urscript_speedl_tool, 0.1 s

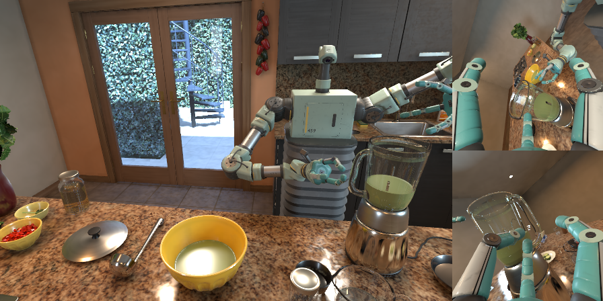R 355 381 736, 30 -37 -88, -37 80 -47, 42, tips 0 -14 147, 52 30 147, -12 7 147. L 589 191 780, -98 19 10, 17 42 89, 142, tips 0 82 147, 71 -41 147, -71 -41 147. Camera 666, -1 37 93, 100 3 0

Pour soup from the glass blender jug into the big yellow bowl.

speedl(in_tool([0.004, -0.025, 0.116, -0.22, 0.46, -0.13]), a=5) # right
rq_move(180) # right
set_thumb([0.000, 0.000, 0.000]) # right
set_index([0.000, 0.000, 0.000]) # right
set_middle([0.000, 0.000, 0.000]) # right
speedl(in_tool([0.000, 0.000, 0.000, 0.00, 0.00, 0.00]), a=5) # left
rq_move(0) # left
set_thumb([0.000, 0.000, 0.000]) # left
set_index([0.000, 0.000, 0.000]) # left
set_middle([0.000, 0.000, 0.000]) # left
